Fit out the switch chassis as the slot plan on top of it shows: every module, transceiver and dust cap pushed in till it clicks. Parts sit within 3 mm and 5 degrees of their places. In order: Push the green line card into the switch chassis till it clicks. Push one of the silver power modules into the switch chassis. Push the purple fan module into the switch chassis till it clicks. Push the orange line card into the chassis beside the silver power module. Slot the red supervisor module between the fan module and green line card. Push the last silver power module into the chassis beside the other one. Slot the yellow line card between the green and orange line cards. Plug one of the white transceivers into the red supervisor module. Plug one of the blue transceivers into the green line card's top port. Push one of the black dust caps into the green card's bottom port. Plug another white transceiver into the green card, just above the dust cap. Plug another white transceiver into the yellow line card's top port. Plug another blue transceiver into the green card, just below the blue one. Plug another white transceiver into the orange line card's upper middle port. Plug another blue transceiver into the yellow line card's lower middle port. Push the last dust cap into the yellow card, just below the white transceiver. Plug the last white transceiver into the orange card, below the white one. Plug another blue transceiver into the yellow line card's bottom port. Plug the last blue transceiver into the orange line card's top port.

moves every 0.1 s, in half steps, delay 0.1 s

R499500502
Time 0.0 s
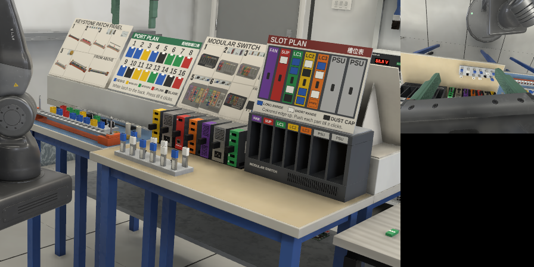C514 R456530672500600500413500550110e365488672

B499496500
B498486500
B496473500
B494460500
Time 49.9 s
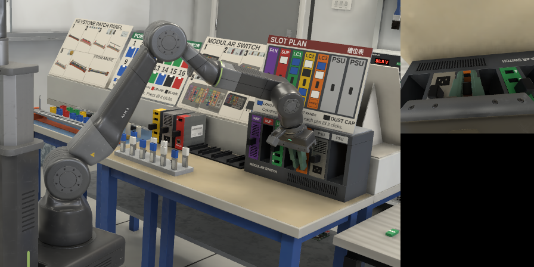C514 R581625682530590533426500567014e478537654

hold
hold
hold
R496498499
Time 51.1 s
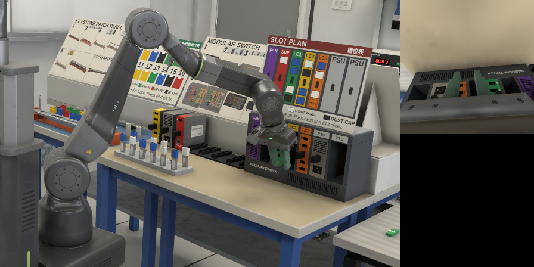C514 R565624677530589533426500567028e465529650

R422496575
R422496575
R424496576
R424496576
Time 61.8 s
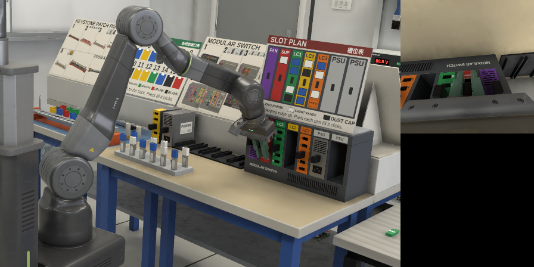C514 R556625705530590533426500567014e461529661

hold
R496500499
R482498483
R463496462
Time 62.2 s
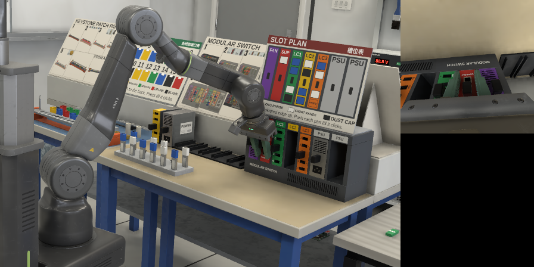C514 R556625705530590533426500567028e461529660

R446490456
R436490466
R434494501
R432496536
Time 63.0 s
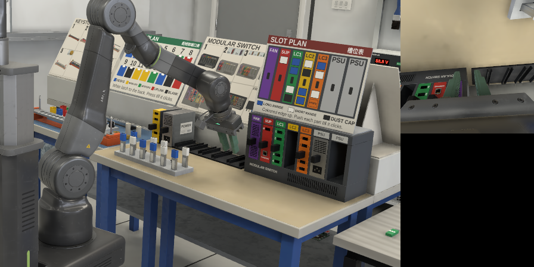C514 R530623711530590533426500567028e443522655

R423496578
R423496578
R423496578
R423496578
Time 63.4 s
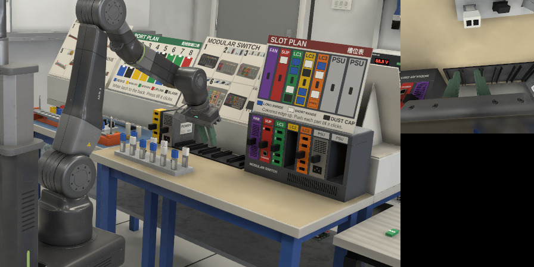C514 R513623728530590532426501567028e436521658

R423496578
R423496578
R423496578
R423496578
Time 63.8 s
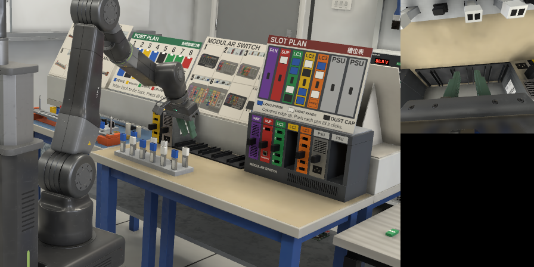C514 R497622744530590532426501567028e431521662

R423498578
R424498576
R430496571
R439496560
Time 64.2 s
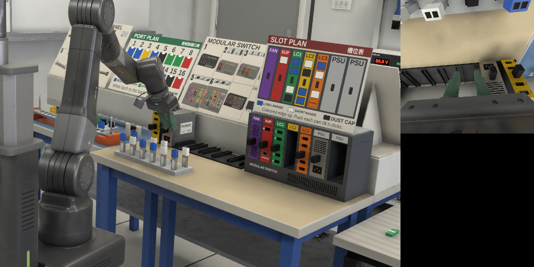C514 R480621761530590532426501567028e428523669

R455496544
R470498530
R485498514
hold
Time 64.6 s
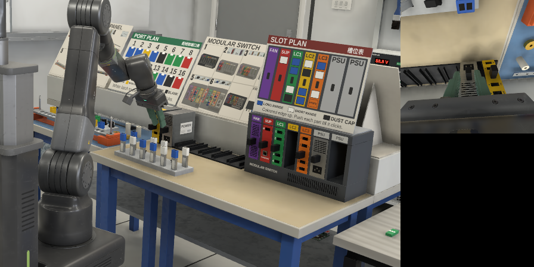C514 R472621770530590533426500567028e426525675

hold
hold
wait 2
R501500496
hold
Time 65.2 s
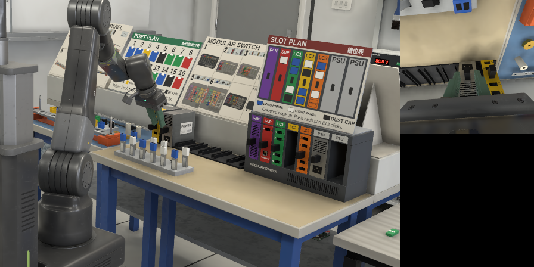C514 R471621770530590533426500567028e425525675

hold
R501498498
hold
R501500498
R505518503
R510536510
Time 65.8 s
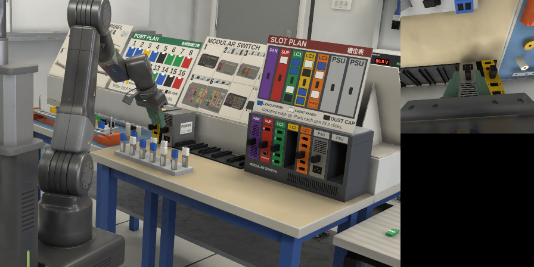C514 R472621770530590533426500567028e426525675

R514550515
R516552516
R514546515
R511534512
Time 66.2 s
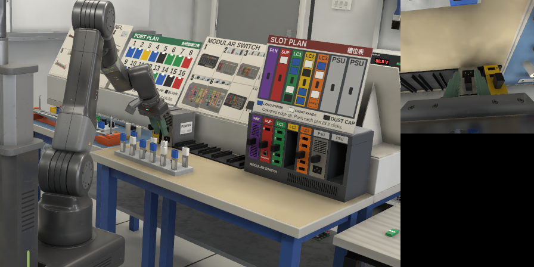C514 R475631773530590533426500567028e428528683

R510518510
R510510510
hold
hold
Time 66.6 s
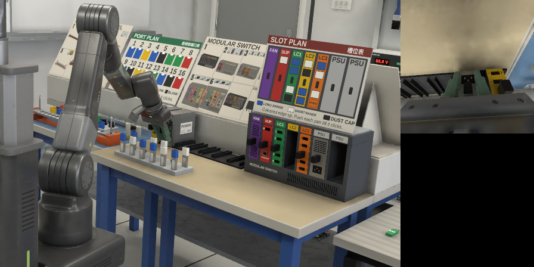C514 R477636776530590533426500567028e430531688

hold
R499498497500500500472
hold
hold
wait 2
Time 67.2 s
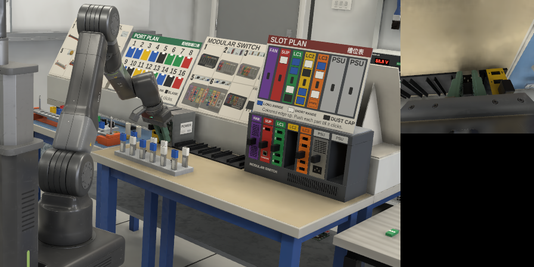C514 R477636776530590533426500567014e430531688

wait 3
R499476497
R499454494
R505446486
R514452473
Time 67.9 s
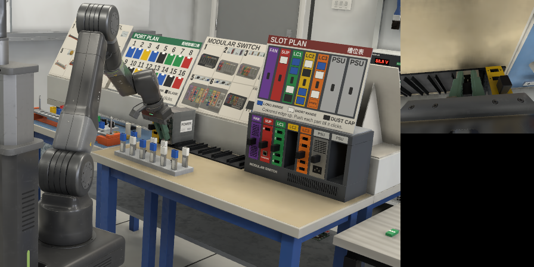C514 R477633775529590532426500567014e429530686

R528470449
R540484431
R549494415
R552496407
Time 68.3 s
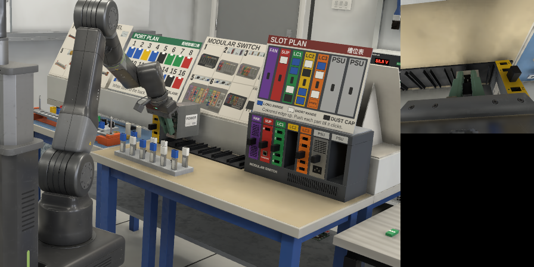C514 R482627766529590532426500567014e430526677

R554494404
R554494404
R554494404
R554494404
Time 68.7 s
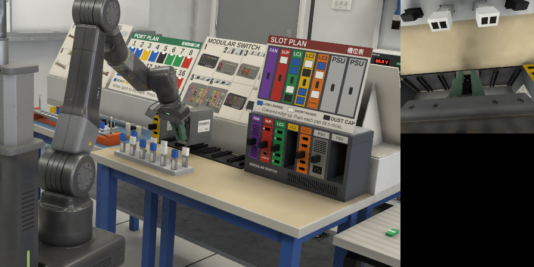C514 R494627746529590532426500567014e432522665

R554494404502500497500
R553494405
R548494405
R543494406
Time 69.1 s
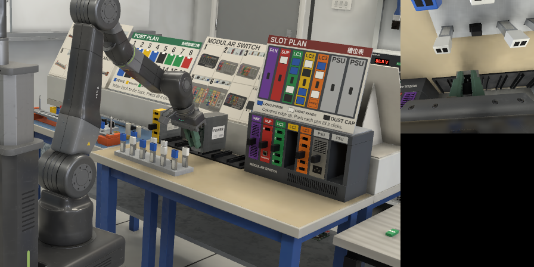C514 R505627726529590533426500567014e432520656

R532494403
R523494402
R514492401
R510494400
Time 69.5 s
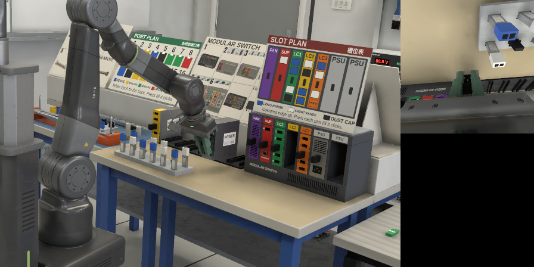C514 R513626705529590533426500567014e431519648

R521494403
R536494408
R552494417
R566496424
